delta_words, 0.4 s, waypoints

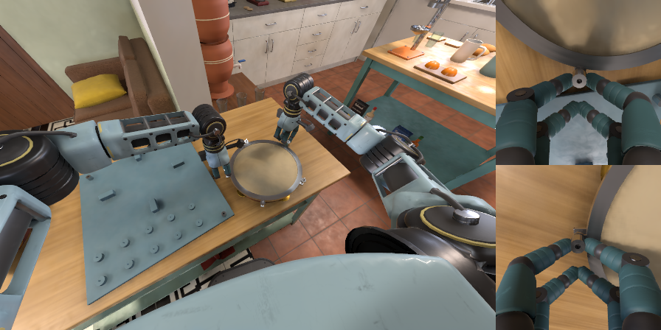R 148 490 474, -1 100 1, -67 0 -75, 8, tips 18 -13 130, 19 12 131, -19 5 130, -19 -5 130. L -96 490 319, 0 100 0, 38 0 -93, 8, tips 20 13 129, 19 -11 130, -19 -4 130, -19 5 130. Base. Head -18 54. Camera 553, 0 82 58, 100 0 0

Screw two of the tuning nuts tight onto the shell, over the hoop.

R right 2 up 1 away 2 cw 8 close 8t501521490i500467479m500472480r500528480 L right 0 tipaway 0 close 8t499481491i503530481m500530479r500471479 B500500500
